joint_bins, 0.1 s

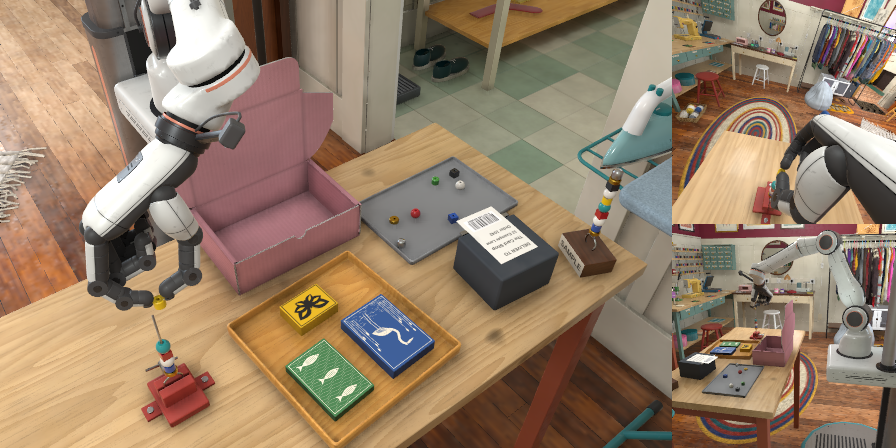R joints 17 19 95 -63 62 101, 658 -312 203, 35 -7 -94, -23 -97 -1, 0, tips 24 51 155, 26 79 157, 9 63 93, -14 59 83, -31 58 75. Torso joints 480. Base. Camera 1176 -416 782, -59 43 -68, 58 81 0

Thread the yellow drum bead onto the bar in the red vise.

129 129 127 128 127 128 1 128 128 128 128 128 128 128 128 128 128 128 128 128 128 128 128 128 128 128
